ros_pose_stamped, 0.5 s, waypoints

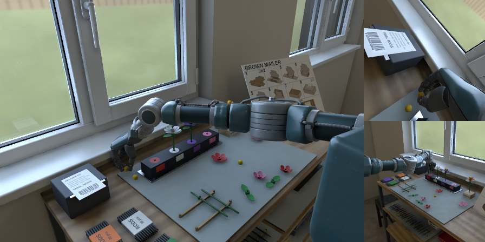R 675 232 840, -1 0 -100, 68 74 0, 8, tips 15 34 125, 24 57 126, 7 57 126, -10 40 61, -21 39 56. Base. Camera -43 375 1329, 82 -40 -42, -45 -89 -3
pose: {position: {x: 0.6749, y: 0.2321, z: 0.8400}, orientation: {x: -0.363, y: -0.932, z: 0.001, w: 0.002}}
gripper: {position: 0.0077}
thumb: {thumb_x: 0.0150, thumb_y: 0.0343, thumb_z: 0.1250}
index: {index_x: 0.0239, index_y: 0.0568, index_z: 0.1256}
middle: {middle_x: 0.0068, middle_y: 0.0572, middle_z: 0.1259}
ring: {ring_x: -0.0103, ring_y: 0.0405, ring_z: 0.0614}
little: {little_x: -0.0215, little_y: 0.0395, little_z: 0.0558}
base: {forward: 0.0000, left: 0.0000, turn_left: 0.000}

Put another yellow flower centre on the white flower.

pose: {position: {x: 0.6716, y: 0.1169, z: 0.9614}, orientation: {x: -0.217, y: -0.976, z: 0.001, w: -0.001}}
gripper: {position: 0.0000}
thumb: {thumb_x: 0.0158, thumb_y: 0.0417, thumb_z: 0.1229}
index: {index_x: 0.0231, index_y: 0.0539, index_z: 0.1245}
middle: {middle_x: 0.0066, middle_y: 0.0547, middle_z: 0.1245}
ring: {ring_x: -0.0105, ring_y: 0.0407, ring_z: 0.0611}
little: {little_x: -0.0211, little_y: 0.0394, little_z: 0.0558}
